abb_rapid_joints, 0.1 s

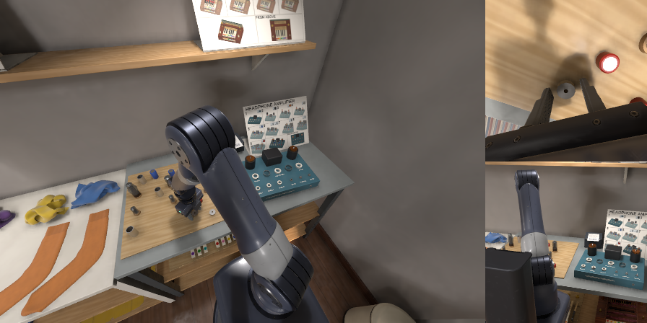R joints -28 42 99 0 38 -13, 422 190 878, 0 0 -100, 65 -76 0, 45. Torso joints 540. Base. Camera 16 124 1567, 65 -26 -72, -37 -93 0
MoveAbsJ [-27.6,42.3,99.4,0.3,38.0,-13.5], vmax, fine, tool0;
g_MoveTo 45.3;
Set_torso [539.6];
Set_base [0.0,0.0,0.0];

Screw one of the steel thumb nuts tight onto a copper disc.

MoveAbsJ [-27.5,42.8,99.3,0.2,37.8,-13.5], vmax, fine, tool0;
